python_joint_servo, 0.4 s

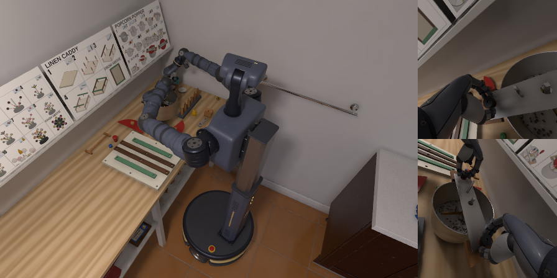R joints 76 32 -60 39 97 -75 -60, 702 -286 1002, 0 1 -100, 49 87 0, 28, tips 15 25 124, 24 68 125, 6 69 125, -10 40 66, -21 40 59. L joints 79 -1 -81 66 39 -97 94, 635 -38 1002, 0 0 -100, -86 -51 0, 25, tips 15 -26 124, 24 -65 125, 6 -66 126, -10 -40 66, -21 -39 60. Torso joints 742. Base. Camera -334 761 2090, 36 -56 -75, -79 -60 7
right.servo_j([1.327, 0.554, -1.053, 0.681, 1.698, -1.306, -1.055])
right.gripper.move(0.028)
right.move_thumb(0.015, 0.025, 0.124)
right.move_index(0.024, 0.068, 0.125)
right.move_middle(0.006, 0.069, 0.125)
right.move_ring(-0.010, 0.040, 0.066)
right.move_little(-0.021, 0.040, 0.059)
left.servo_j([1.380, -0.021, -1.422, 1.157, 0.686, -1.689, 1.635])
left.gripper.move(0.025)
left.move_thumb(0.015, -0.026, 0.124)
left.move_index(0.024, -0.065, 0.125)
left.move_middle(0.006, -0.066, 0.126)
left.move_ring(-0.010, -0.040, 0.066)
left.move_little(-0.021, -0.039, 0.060)
torso.move(0.742)
base.move(0.000, 0.000, 0.000)

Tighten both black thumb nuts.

right.servo_j([1.329, 0.549, -1.048, 0.671, 1.699, -1.319, -1.082])
right.gripper.move(0.025)
right.move_thumb(0.015, 0.031, 0.123)
right.move_index(0.023, 0.068, 0.125)
right.move_middle(0.006, 0.069, 0.124)
right.move_ring(-0.010, 0.040, 0.065)
right.move_little(-0.022, 0.040, 0.058)
left.servo_j([1.400, -0.029, -1.450, 1.140, 0.722, -1.689, 1.658])
left.gripper.move(0.007)
left.move_thumb(0.017, -0.044, 0.119)
left.move_index(0.022, -0.058, 0.123)
left.move_middle(0.006, -0.057, 0.122)
left.move_ring(-0.010, -0.040, 0.064)
left.move_little(-0.021, -0.039, 0.058)
